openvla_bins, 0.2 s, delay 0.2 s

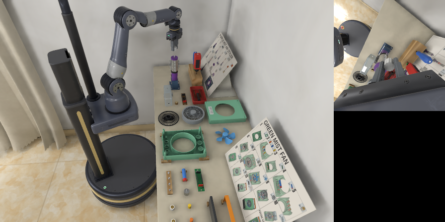R 50 -415 1521, 2 73 68, 61 -55 57, 26. Base. Camera 1764, -3 -73 -68

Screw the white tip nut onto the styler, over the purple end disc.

128 140 125 129 124 124 50 128 128 128
